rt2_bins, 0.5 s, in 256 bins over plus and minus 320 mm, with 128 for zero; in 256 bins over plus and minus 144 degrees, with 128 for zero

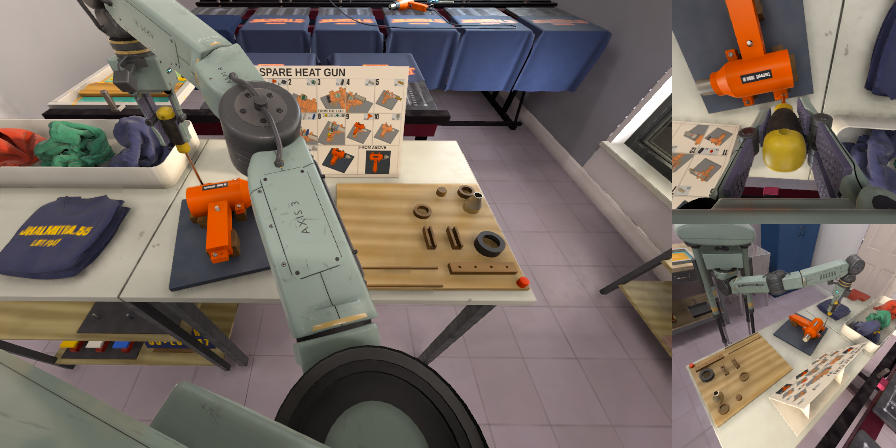R 595 531 226, -7 -3 -100, -40 92 0, 30. Base. Head 20 50. Camera 228 26 536, 60 22 -77, 34 -94 0

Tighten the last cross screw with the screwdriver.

0 128 128 127 128 128 123 209 128 128 128 128 128
